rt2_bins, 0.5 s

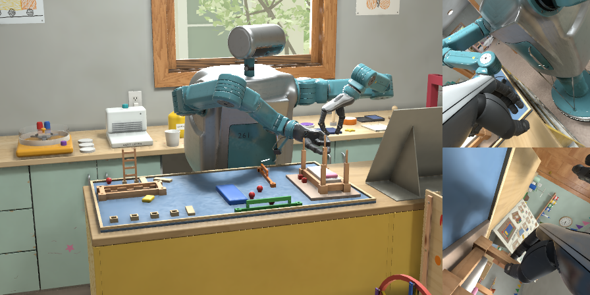R 495 93 97, 95 -14 -26, 15 99 2, 1, tips 16 35 124, 16 57 125, 6 45 63. L 338 224 120, 0 0 -100, 23 97 0, 22, tips 15 -28 124, 23 -65 125, 6 -65 125. Base. Camera 2159 -974 591, -89 38 -24, 39 92 -1

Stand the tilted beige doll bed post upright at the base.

0 128 128 124 128 128 128 255 128 128 128 128 128 128 128 128 128 128 128 128 128 128 128 196 128 128 128 128 128 128 128 128 128 128 128 128
